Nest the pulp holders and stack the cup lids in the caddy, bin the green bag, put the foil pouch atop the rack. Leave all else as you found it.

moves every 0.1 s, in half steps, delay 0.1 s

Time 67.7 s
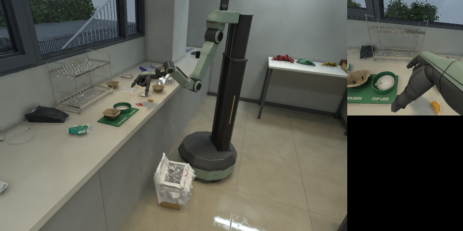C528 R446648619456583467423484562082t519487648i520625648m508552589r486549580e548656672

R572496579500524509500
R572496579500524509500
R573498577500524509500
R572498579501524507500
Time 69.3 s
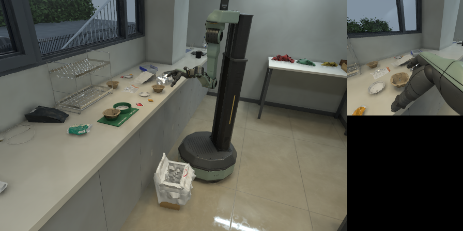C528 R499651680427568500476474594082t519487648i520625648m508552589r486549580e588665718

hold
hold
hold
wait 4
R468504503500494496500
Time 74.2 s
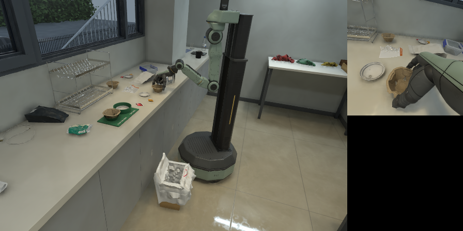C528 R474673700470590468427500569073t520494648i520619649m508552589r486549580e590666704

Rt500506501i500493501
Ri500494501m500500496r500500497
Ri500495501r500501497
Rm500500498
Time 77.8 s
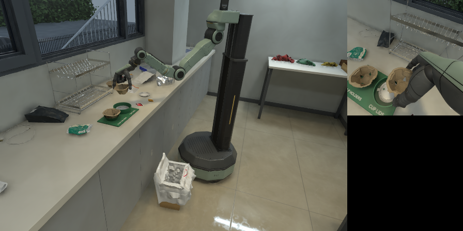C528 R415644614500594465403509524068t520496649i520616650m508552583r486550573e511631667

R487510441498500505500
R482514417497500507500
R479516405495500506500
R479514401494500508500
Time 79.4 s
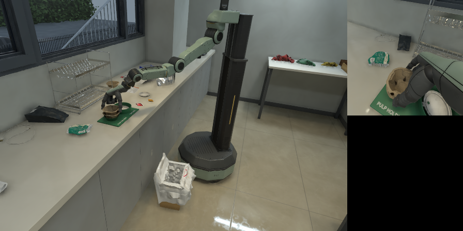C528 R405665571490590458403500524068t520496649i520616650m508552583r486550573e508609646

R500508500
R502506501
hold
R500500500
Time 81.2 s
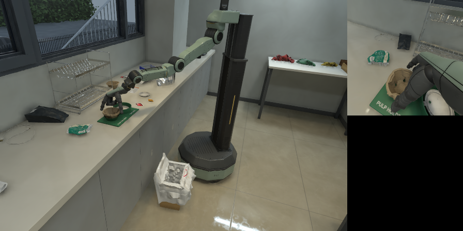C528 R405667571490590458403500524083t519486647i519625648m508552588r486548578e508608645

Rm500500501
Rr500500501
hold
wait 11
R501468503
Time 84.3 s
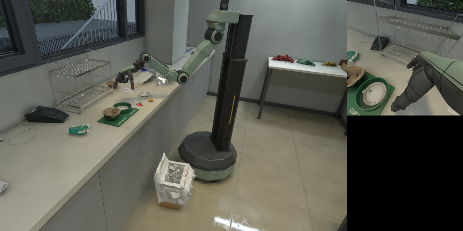C528 R414649634489590458403499524082t519487647i519625648m508552589r486548580e520644681

R496500606
R492502606
R488502604
R482504604
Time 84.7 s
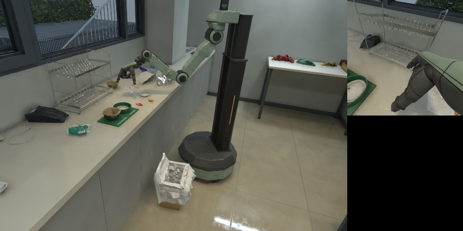C528 R414649658490590458403500524082t519487647i519625648m508552589r486548580e520647692

R476506603
R472508601
R468510600500500500500
R466512599
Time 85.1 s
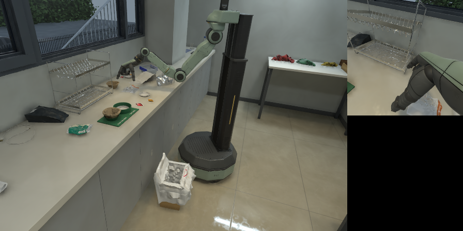C528 R408650681490590458403500523082t519487647i519625648m508552589r486548580e518646703

R465512598
R461512596
R462514595
R464514589
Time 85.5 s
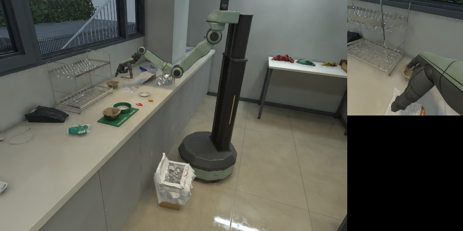C528 R400653703490590457403500523082t519487647i519625648m508552589r486548580e512641713

R467510577
R475506557
R483506538
R490504522
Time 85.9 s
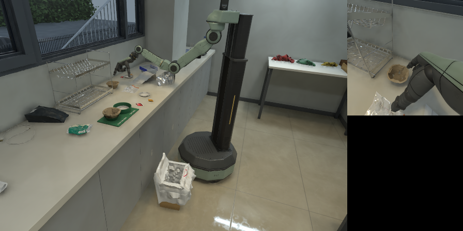C528 R393655720490590457403501523082t519487647i519625648m508552589r486548580e507634722

R496500509
hold
hold
hold
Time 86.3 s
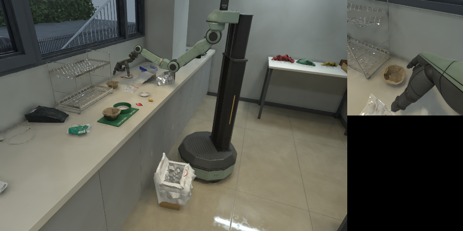C528 R391656723490590458403500523082t519487647i519625648m508552589r486548580e506633723

R500500500
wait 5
R476506485500498500500
R450512469500494500500
R440516462500494500500
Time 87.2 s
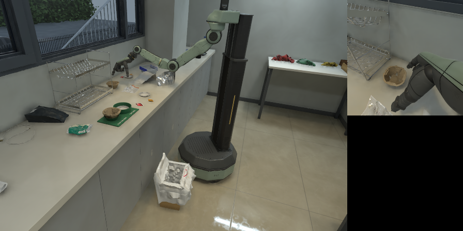C528 R388656721491590457402500522082t519487647i519625648m508552589r486548580e505631723

R438516461500496500500
R447520467499496502500
R465534480
R484546491501500503500
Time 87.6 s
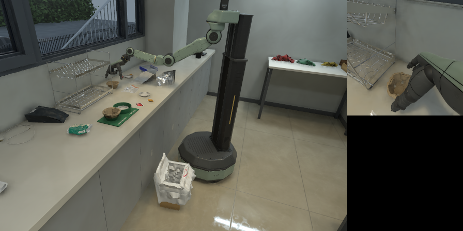C528 R376661713493590456402501518082t519487647i519625648m508552589r486548580e495619720

R493544497
R498538499
R500528500500500500500
R501520498
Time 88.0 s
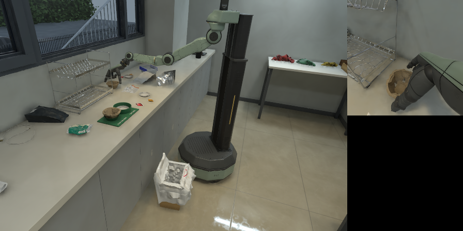C528 R374670713492590457402500518082t519487647i519625648m508552589r486548580e494617720

R500510500
hold
hold
hold
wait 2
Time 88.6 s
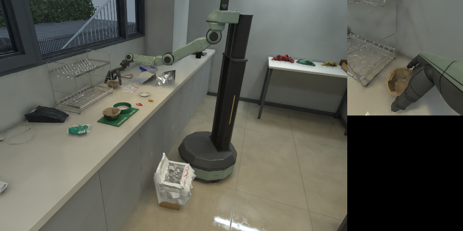C528 R374672713492590457402500518082t519487647i519625648m508552589r486548580e493617720

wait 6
Rt500507502i500494502
Rt500510502i500490502
Rt500509501
Rt500502500i500499500
Rt500504501i500498501m500500498r500500498
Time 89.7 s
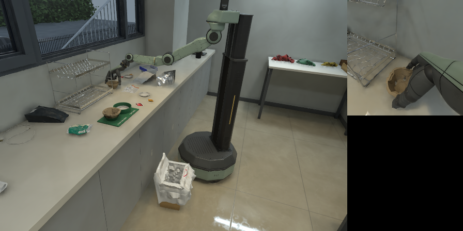C528 R374672713492590457402500518072t520494648i519618650m508552589r486548580e494617720

Rm500500497r500500496
Rt500506501i500494501m500500496
Rm500500496r500500497
Rr500501497
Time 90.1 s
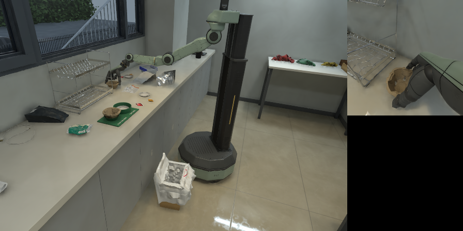C528 R374672713492590457402500518071t520494649i519618650m508552586r486549576e494617720

R501496498m500501498
R503472497
R510446493
R524446485
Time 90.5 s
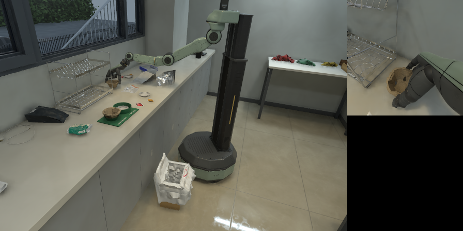C528 R375668712492590457402500518071t519495649i519617650m508553583r486550573e494618720

R540464474
R547474469501500498500
R552474467
R559472461501500498500
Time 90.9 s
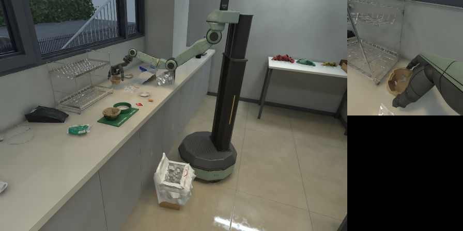C528 R384659707492590458402500519070t519496649i519617650m508553583r486550573e501628717

R567470458
R576466453500500496500
R580466448
R582464445502500496500
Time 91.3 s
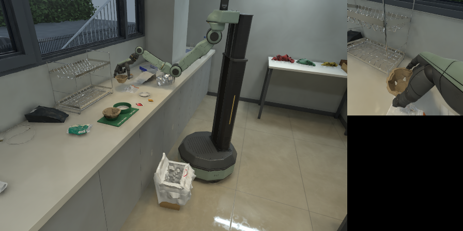C528 R402651696492591459402500520070t519496649i519617650m508553583r486550573e513641710

R582464445
R582464440501498494500
R581464438501500494500
R573464434502500495500
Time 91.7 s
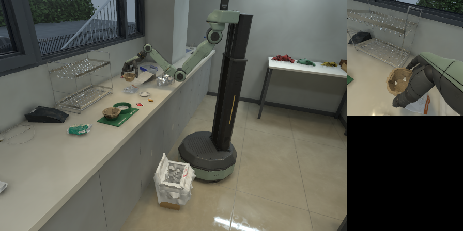C528 R420643683493591460402502521069t519496649i519617650m508553583r486550573e520648704

R564468426502500495500
R548472412502500495500
R531478402502500495500
R507488398502500495500
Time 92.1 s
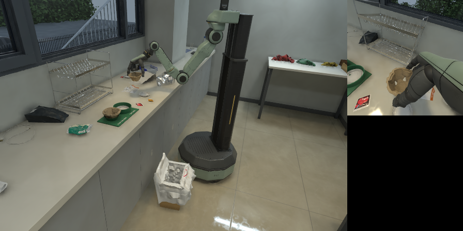C528 R431637668495592462402503522069t519496649i519617650m508553583r486550573e522649697

R486498395502500495500
R472504397502500495500
R464508400502502496500
R460512403501502498500
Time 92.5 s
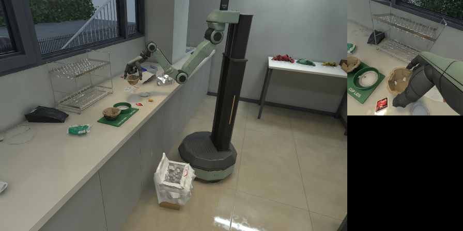C528 R428637645498593464403507523069t519496649i519616650m508553583r486550573e519644684

R457512406
R459512411500502500500
R464512420500502500500
R471510439
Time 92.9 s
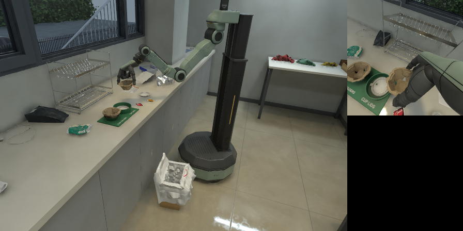C528 R419640624500594465403509524069t519496649i519616650m508553583r486550573e514636673

R478508455500502500500
R487504475
R492502488499500502500
hold
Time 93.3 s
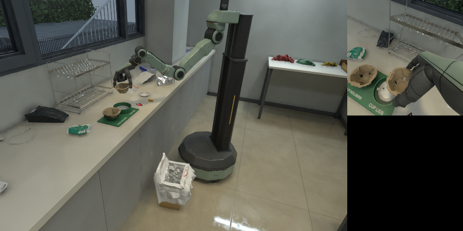C528 R416642615500594465403509525069t519496649i519616650m508553583r486550573e511631667

hold
hold
R493504471498500504500
R487510437498500505500
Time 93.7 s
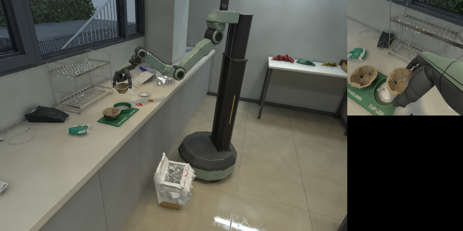C528 R415642614499594465403508524069t519496649i519616650m508553583r486550573e511631666

R481514415496500505500
R477516404495500506500
R477516400494498508500
R479516401494498508500
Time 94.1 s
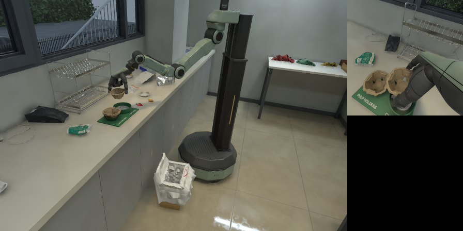C528 R410645594496592462403505524069t519496649i519616650m508553583r486550573e510625659

R480514408494500508500
R482512413494500508500
R487522433495500506500
R491536461498500505500
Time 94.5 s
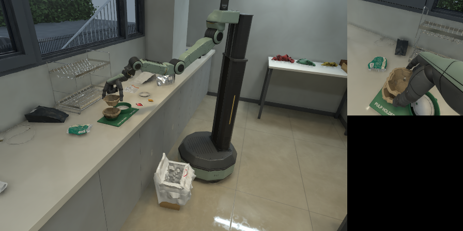C528 R406648574492591459403502522069t519496649i519616650m508553583r486550573e509613649

R495544482
R498544495
R498540499
R500538500
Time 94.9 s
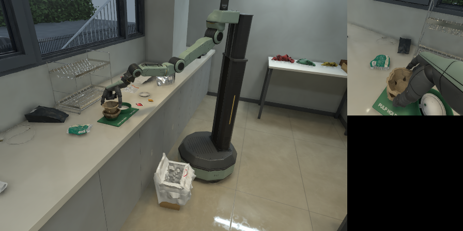C528 R405658571491590458403500522069t519496649i519616650m508553583r486550573e508609646

R500530500
R500524500
R499514502
R501506503
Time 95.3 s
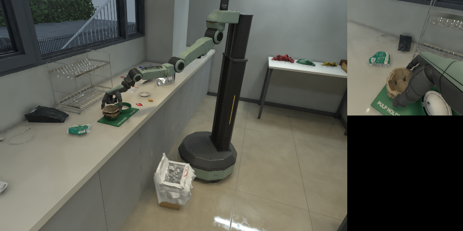C528 R405664571490590458403500522069t519496649i519616650m508553583r486550573e508609646

R500502500
hold
R500500500
hold
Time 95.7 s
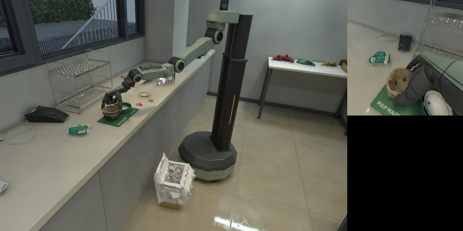C528 R405665571490590458403500522069t519496649i519616650m508553583r486550573e508609646

Rm500500499
Rt500501500i500499500
Rt500499500i500501500m500500501
Rm500500501
Rt500499500i500501500
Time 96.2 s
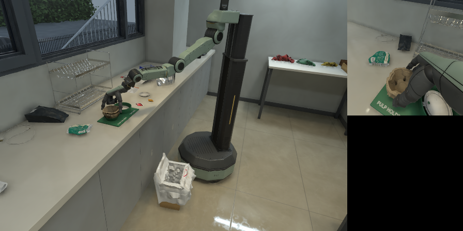C528 R405665571490590458403500522071t519495649i519618650m508553583r486550573e508609646

Rt500499500
Rt500499500i500501500
Rt500495500i500505499r500500501
Rt501492498i501507498m500500503r500499503
Rt500495499i500505499m500499505r500499505
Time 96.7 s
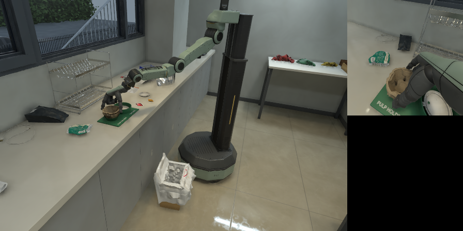C528 R405665571490590458403500522076t519492649i519621650m508553583r486550574e508609646

hold
Rm500500503r500500503
hold
Ri500501500
